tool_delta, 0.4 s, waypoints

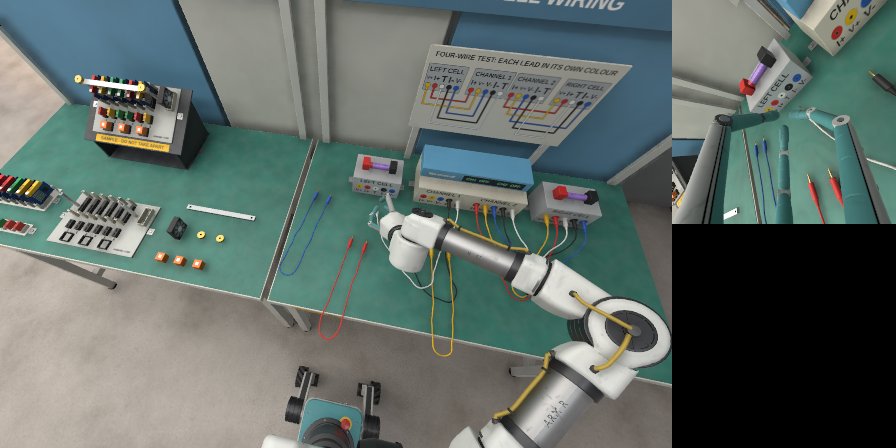R 144 776 491, -7 59 81, 5 81 -58, 17, tips 0 -15 200, 13 8 199, -13 8 199. Base. Camera 889, 0 88 48, 100 1 0

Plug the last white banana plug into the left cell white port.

R505563545500501501501t500500500i500500500m499501500 B500500500
